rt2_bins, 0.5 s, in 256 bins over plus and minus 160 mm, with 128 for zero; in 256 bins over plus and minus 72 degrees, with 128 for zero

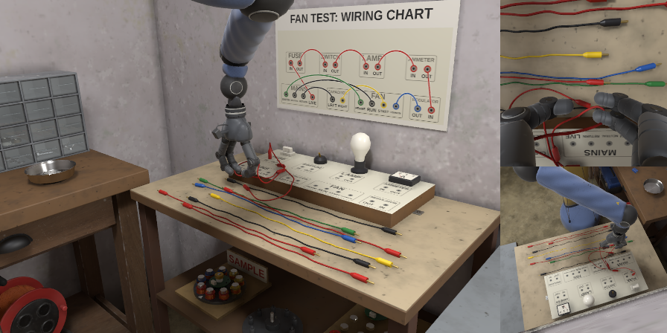R 858 -124 56, -1 -2 -100, 22 97 -2, 30, tips 0 -27 159, 15 25 160, -15 26 160. Base. Camera -93 -909 496, 75 58 -32, 60 -80 -4

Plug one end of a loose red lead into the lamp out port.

0 129 127 127 127 128 128 204 128 128 128 128 128 128 128 128 128 128 128 128
